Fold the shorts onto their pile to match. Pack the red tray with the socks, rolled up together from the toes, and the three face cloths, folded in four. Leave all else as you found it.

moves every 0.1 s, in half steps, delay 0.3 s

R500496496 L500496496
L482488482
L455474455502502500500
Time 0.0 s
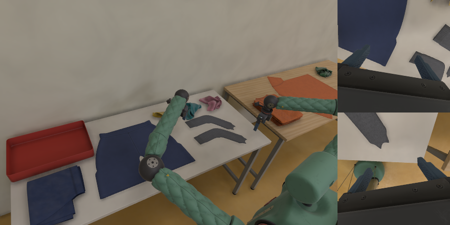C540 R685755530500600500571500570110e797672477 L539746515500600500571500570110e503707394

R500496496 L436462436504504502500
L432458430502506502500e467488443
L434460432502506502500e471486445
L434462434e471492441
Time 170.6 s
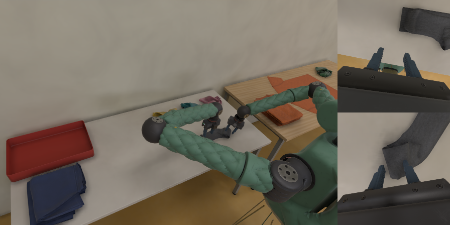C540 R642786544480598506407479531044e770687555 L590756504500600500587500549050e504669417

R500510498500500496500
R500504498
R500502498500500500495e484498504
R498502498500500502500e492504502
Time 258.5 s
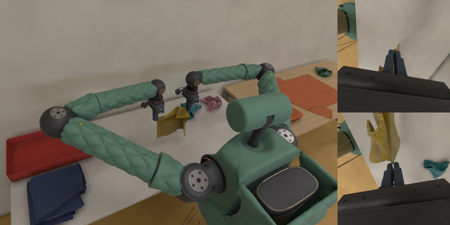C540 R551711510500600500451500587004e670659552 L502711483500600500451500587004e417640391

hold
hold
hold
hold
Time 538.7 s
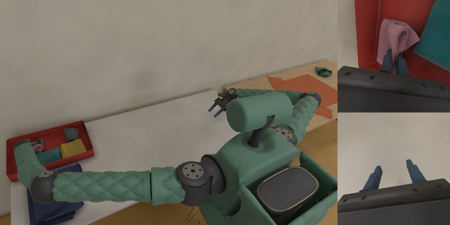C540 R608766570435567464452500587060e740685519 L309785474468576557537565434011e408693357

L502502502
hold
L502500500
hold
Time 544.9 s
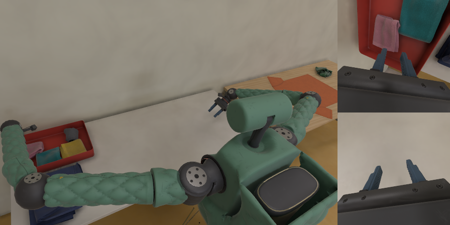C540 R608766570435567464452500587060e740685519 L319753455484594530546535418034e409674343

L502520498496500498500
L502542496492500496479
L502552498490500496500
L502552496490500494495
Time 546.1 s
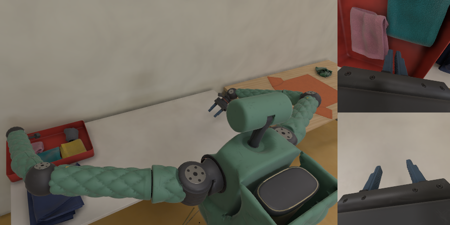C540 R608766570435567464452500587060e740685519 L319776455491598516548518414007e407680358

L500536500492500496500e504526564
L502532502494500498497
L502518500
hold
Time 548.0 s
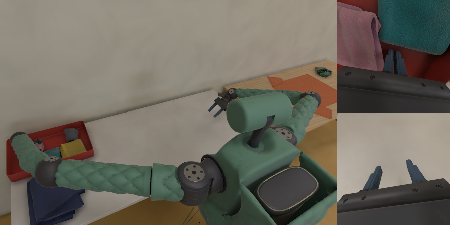C540 R608766570435567464452500587060e740685519 L318790455496600507548508413005e408687371

L498496510498500500500
L498494510
L498494512
L496496510
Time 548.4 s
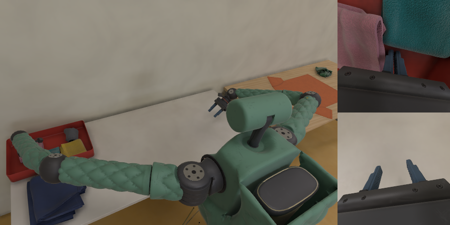C540 R608766570435567464452500587060e740685519 L318792457498600505549505413005e408690376

L496496514498500500500
L494496514
L494496516
L494496514
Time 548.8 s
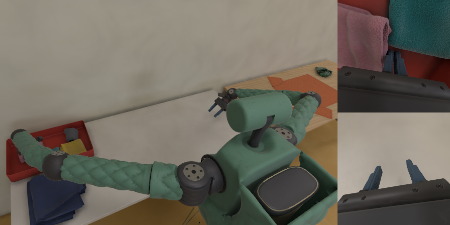C540 R608766570435567464452500587060e740685519 L316792460498600504549505413005e409691381

L496494516500500500500
L496494508
hold
hold
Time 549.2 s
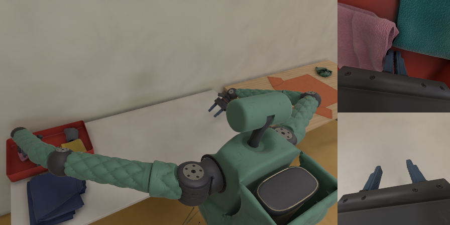C540 R608766570435567464452500587060e740685519 L315792463498600503549504413005e411694388

hold
L502494500
L502496504
L502496506
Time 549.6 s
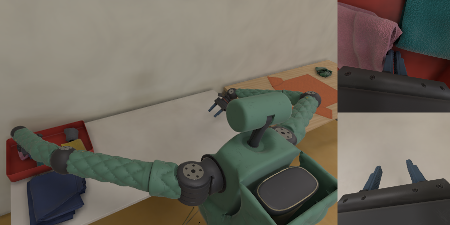C540 R608766570435567464452500587060e740685519 L314792465498600503549504413005e411695391

L502496506
L502494504
hold
hold
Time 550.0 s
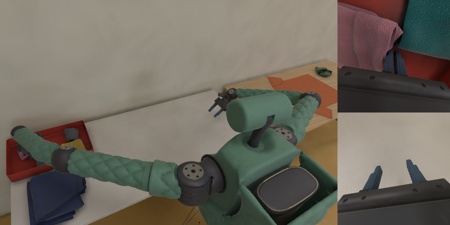C540 R608766570435567464452500587060e740685519 L313792466498600503549504413005e412696393

hold
L506494486
L511494476
L513492468e497488480
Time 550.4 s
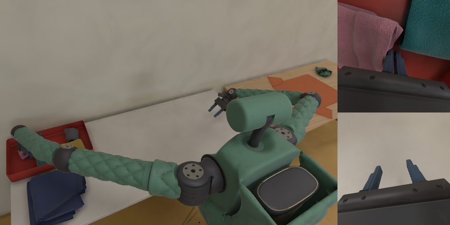C540 R608766570435567464452500587060e740685519 L313792467498600503549504413005e412697394

L517490472502500500500
L517488472
L517486472502500502500
L517472472506500502500
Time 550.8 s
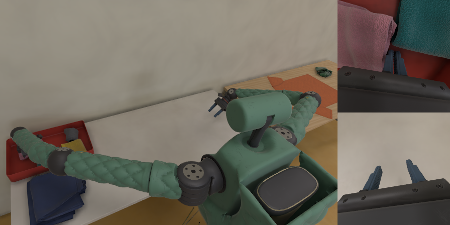C540 R608766570435567464452500587060e741685519 L315792462498600503549504413005e411693387

L519456472508500504500
L521442471508500504500
L521436477508500504500e497466448
L518438482508500502500
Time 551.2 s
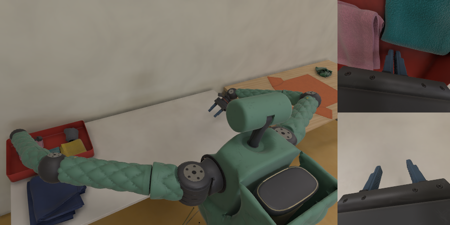C540 R608766570435567464452500587060e740685519 L317788457496600506549507413005e408688375

L518448490506500502500
L516454492504500502500
L518456496504500502500
L520458503504500502500
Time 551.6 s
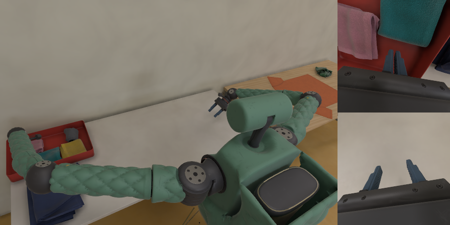C540 R608766569435567464452500588060e740685519 L321776453493599512548514413005e407680360

L518462504504500502500
L512474504
L506488500
hold
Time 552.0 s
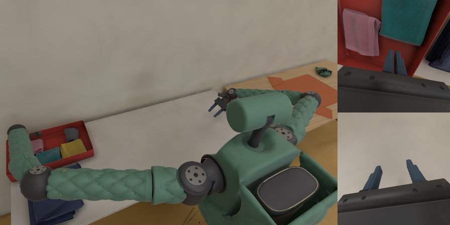C540 R608766570435567464452500587060e740685519 L324768452492599515548517414005e408677351

hold
hold
hold
L493500538502500500500e496506564
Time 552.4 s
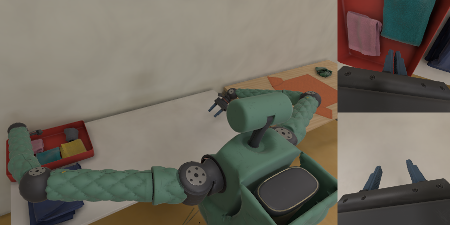C540 R608766570435567464452500587060e740685519 L325766453491598515548517414005e408676350

L482508578504500502500e495508610
L480514596504500502500
L480516584504500504500
L482516572504500504500
L487516558504500504500
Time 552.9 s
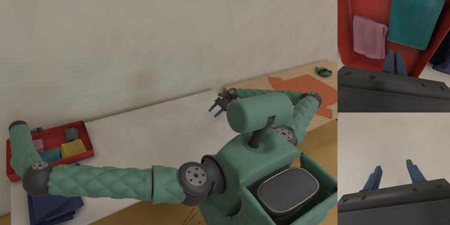C540 R608766569435567464452500588060e740685519 L323767461491598517548519414005e407676359

L493518540506500504500
L495522528
L498526518e509528558
L502532514e511526554
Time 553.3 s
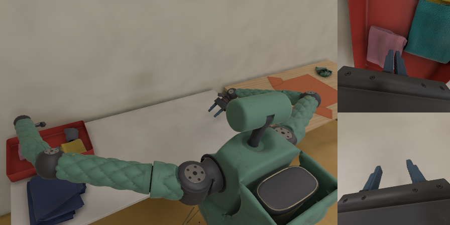C540 R608767570435567464451500587060e740685519 L319772476490598519548522415005e408681376

L502532508
L504530504
L502522498
L504520496
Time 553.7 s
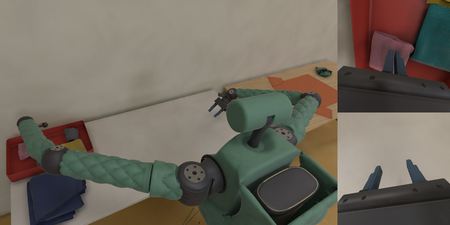C540 R608766570435567464452500587060e740685519 L318778481489597521547524415005e409685383

L504514496
L504514496502500500497
L504512496
L506510494
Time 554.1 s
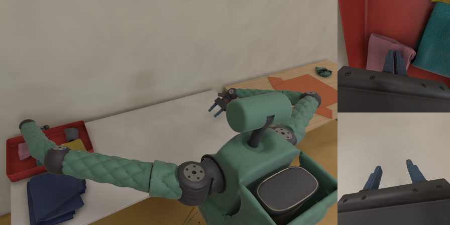C540 R608766570435567464452500587060e741685519 L318784482489597521547524415005e410688385

L506504492500500502507
L506500490
L504498492
hold
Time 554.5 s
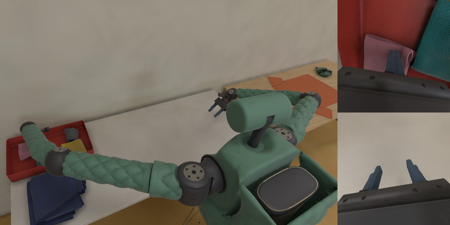C540 R608766570435567464452500587060e740685519 L319788481489597522547524415000e410690384

hold
hold
hold
hold
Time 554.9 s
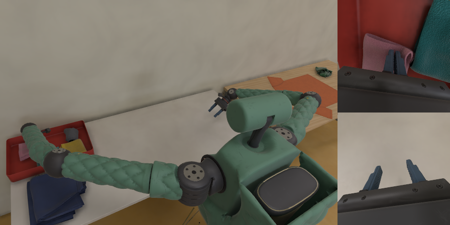C540 R608766570435567464452500587060e741685519 L319788480488597521547525415004e409690383

L502482496
L502466496
L502458498
L504460498e501486520
L504462498e502490518
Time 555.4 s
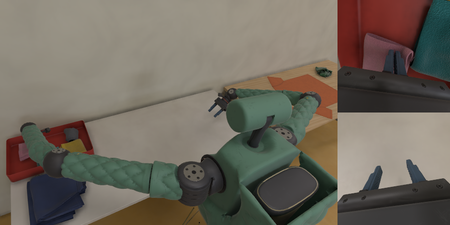C540 R608766570435567464452500587060e740685519 L319786480488597521547525415004e409689382

L504462496e502492512
L510466488498500498500e500496506
L513464478e498488494
L521466465498500498500
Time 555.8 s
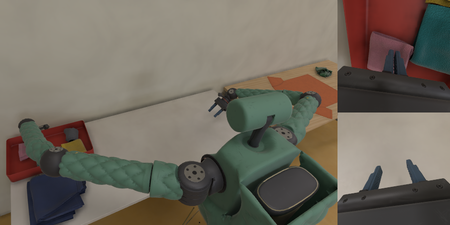C540 R608766570435567464452500587060e740685519 L319779480488597521547525415004e409685380

L529466455496500498500
L537468443
L537472443
L525482461498500498500
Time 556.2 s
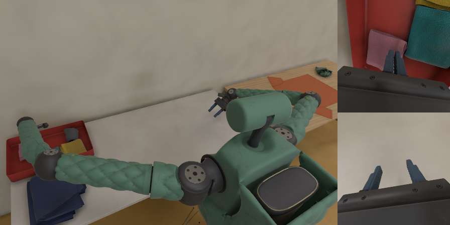C540 R608766570435567464452500587060e740685519 L322773475489597520548523415004e408680373

Le500498512
hold
hold
L542508501496500498500
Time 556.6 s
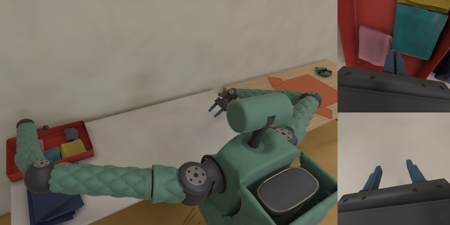C540 R608766569435567464452500588060e740685519 L328769466490598518548521415004e407677358

L580520502492500496500
L588526502490500496500e500500508
L576524502490500496500e500498518
L562526506490500494500e499502530
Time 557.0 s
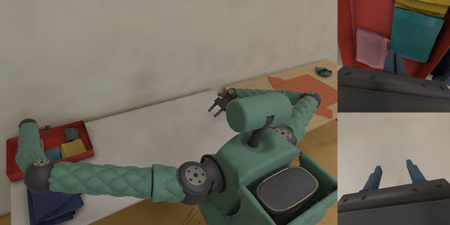C540 R608767570435567464452500587060e740685519 L333771467491598516548518414004e407676358

L546528503490500494500e499508534
L530526503
L520524501
L514522498
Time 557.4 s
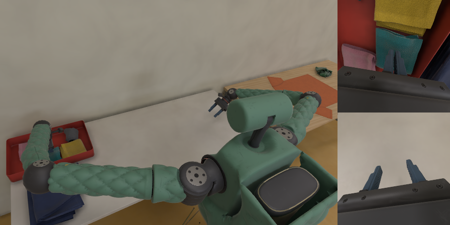C540 R608766570435567464452500587060e740685519 L348777467495599509549511413004e407675357

L510520498
L506516498
L504514500
L504512502
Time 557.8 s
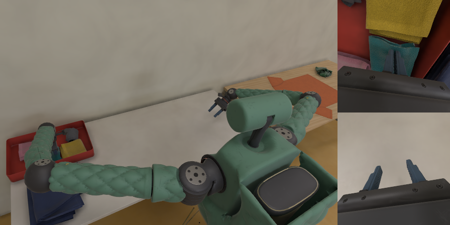C540 R608766570435567464452500587060e740685519 L351783468495600508549509413004e407677359

L504510502
L504508500
L504506498
L504504498
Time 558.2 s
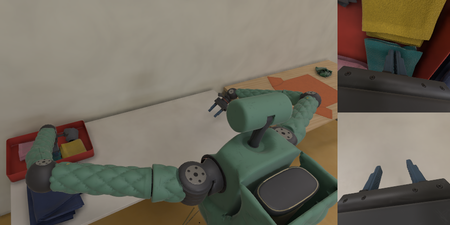C540 R608766570435567464452500587060e740685519 L352786468496600508549509413004e407678360

L502502500
L502500500
hold
L502498498
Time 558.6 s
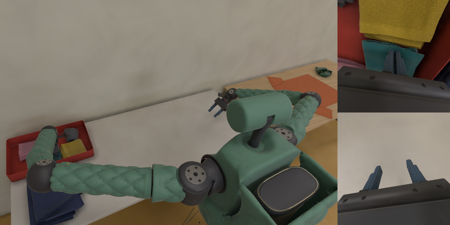C540 R608766570435567464452500587060e740685519 L352788468496600508549509413004e407679360

hold
L502496498
L502482498e502496516
L502466498e500488514
L500456498
L502452498500500500505
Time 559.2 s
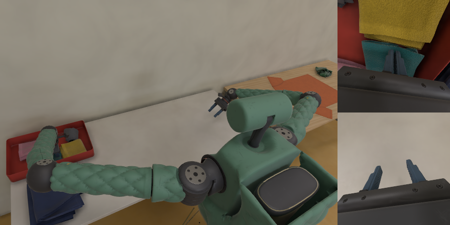C540 R608766570435567464452500587060e740685519 L352788468495600508549509413004e407679361

L502448498
L502446498500500500513
L502444498
L502436500500500500513e500484508
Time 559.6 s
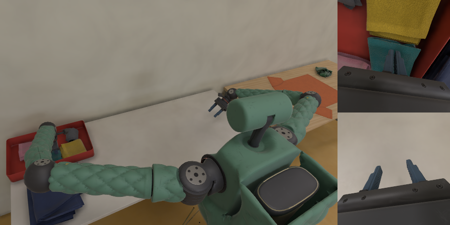C540 R608766570435567464452500587060e740685519 L352780468495600508549509413004e407676358

L502434498e502476506
L502434498
L502456498
hold
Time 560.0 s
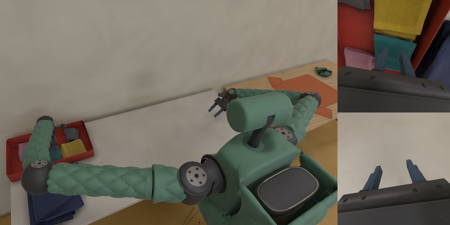C540 R608766570435567464452500587060e740685519 L353768468496600508549509413030e407673355

hold
hold
hold
L522490495502486502500
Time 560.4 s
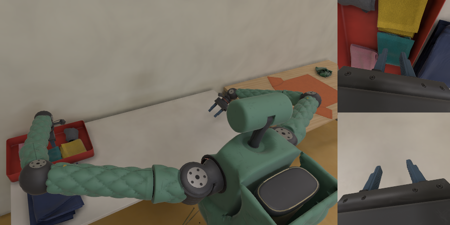C540 R608766570435567464452500587060e740685519 L353761468496600508549509413030e408670353

L542484491504470502500
L552482487504464502500
L552484487502464504500
L548488487502464504500
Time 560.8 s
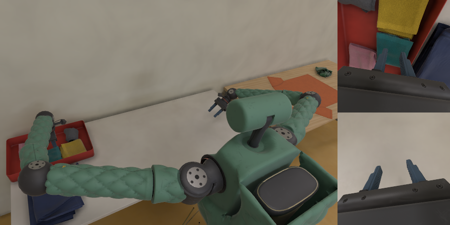C540 R608766570435567464452500587060e740685519 L355761468494600508554510417030e408670352

L546492489504464502500e502492490
L546492487504464502500
L546492485502464504500
L544494483502464504500
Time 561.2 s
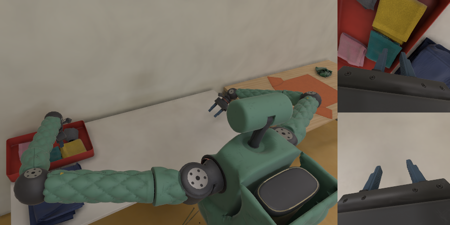C540 R608766570435567464452500587060e740685519 L365758465490599508574513434030e409670344

L542496481504464504500
L541498479502464504500
L541500479500464506500e500512494
L540500481500466506500e498516502
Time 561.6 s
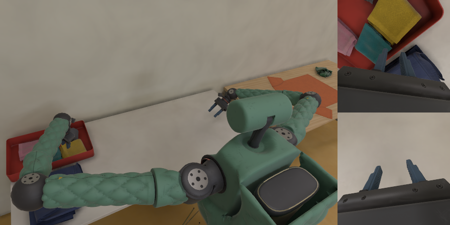C540 R608766570435567464452500587060e740685519 L374757462485599507588517456030e409669339

L539504479500466508500e498512504
L538504481502464508500e498502508
L539508479502464508500e500500508
Re494508506 L539508477500466506500
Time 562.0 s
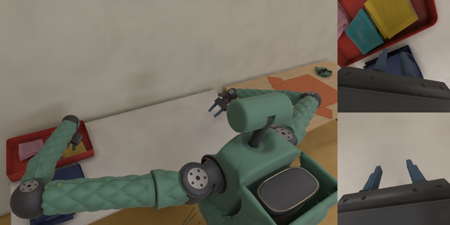C540 R608766570435567464452500587060e740685519 L383758458479598503596521480030e410672334

L537508477500466508500
L535508477500464508500
L533516475500466506500
L520508485500478504500
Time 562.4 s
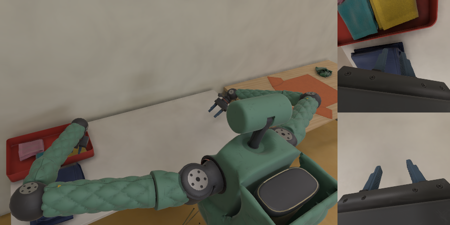C540 R608766570435567464452500588060e740686519 L390760454473596498596527505030e410673333

L508500494
hold
hold
hold
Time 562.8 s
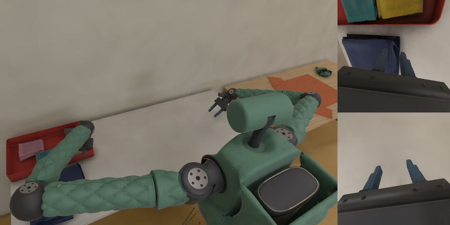C540 R608766570435567464452500587060e740685520 L395762451470595492592531524030e410673333

hold
L500498498
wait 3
L486506490502496496490
L472514481504490490482
L469522477504488488500
L473524479504488488484
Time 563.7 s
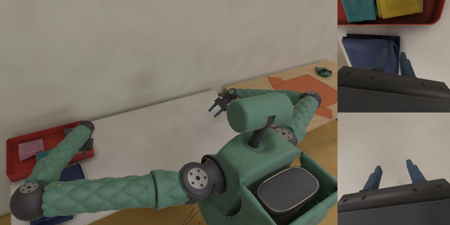C540 R608766570435567464452500587060e740685520 L395763451470595492592531523030e410673333

L476524481504488488500
L478522485504488490500
L482524488504488490500
L488526490504488490500
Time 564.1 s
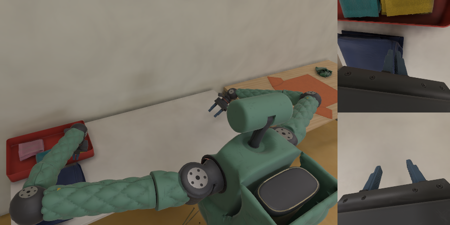C540 R608766570435567464452500587060e740685519 L390767447478597493592523531006e411675330

L492530492
L494532494502498498504
L496534496500500500504
L498530498500500500504
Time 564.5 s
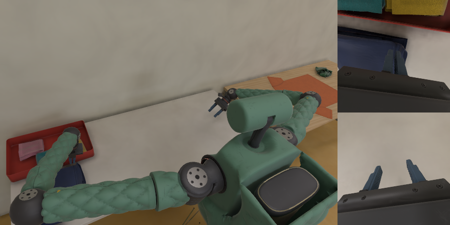C540 R608766570435567464452500587060e740685520 L386773445486599494591515540006e411677329

L504522500500500500497
L510512502
L516506506
L518506508
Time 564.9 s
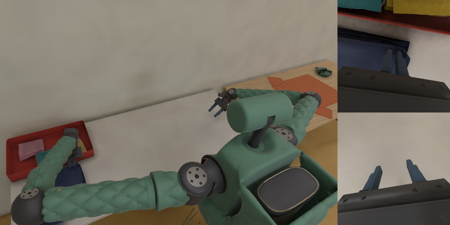C540 R608766570435567464452500587060e740685520 L384780444487599494590514541010e411678331

L516506506
L514504506
L514502504
L514502504
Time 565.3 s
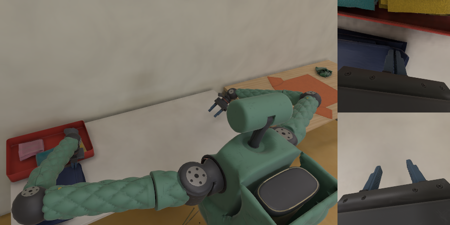C540 R608766570435567464452500587060e740685519 L387783445487599494590514541004e410678333

hold
hold
hold
hold
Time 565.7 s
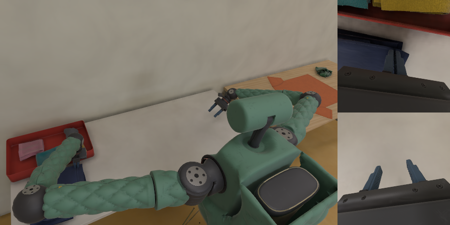C540 R608766570435567464452500587060e740685520 L389784447487599494590514541004e410679334

hold
L498500498
L496500498
L494498498
L494500496
Le498494516
hold
